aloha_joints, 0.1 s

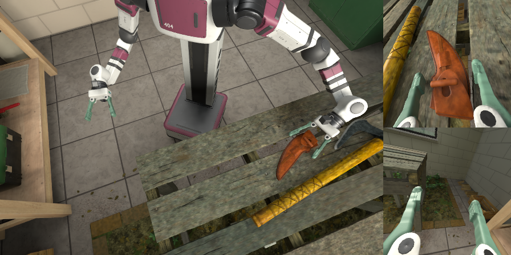R joints -13 23 84 -57 34 -103, 443 -275 22, 87 46 -16, 46 -89 -7, 100. L joints -20 62 43 -36 72 -117, 283 557 17, 67 -44 -60, -56 -83 0, 100. Torso joints 681. Camera 662 259 768, -37 -17 -91, -35 94 -4
[-0.353, 1.088, 0.755, -0.626, 1.248, -2.041, 1.00, -0.219, 0.409, 1.473, -0.989, 0.593, -1.798, 1.00, 0.681]

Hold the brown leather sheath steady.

[-0.347, 1.083, 0.746, -0.632, 1.252, -2.045, 0.90, -0.218, 0.409, 1.474, -0.993, 0.592, -1.795, 1.00, 0.680]
